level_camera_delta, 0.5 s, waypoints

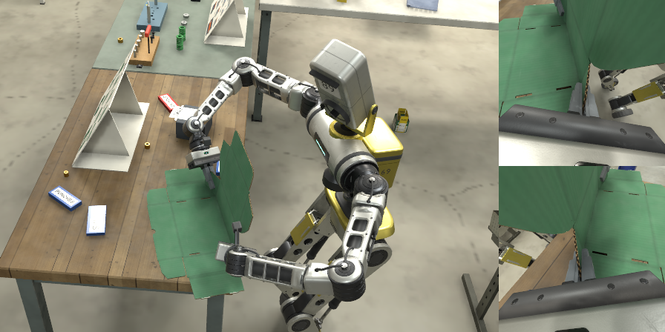R -27 1306 1436, 38 61 -69, -80 -16 -58, 2. L 48 1306 1163, -3 61 79, 98 16 -9, 2. Base. Camera 2199, 5 65 76, 100 -7 0

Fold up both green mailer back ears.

R496499493507458506498 L492498504491542502498
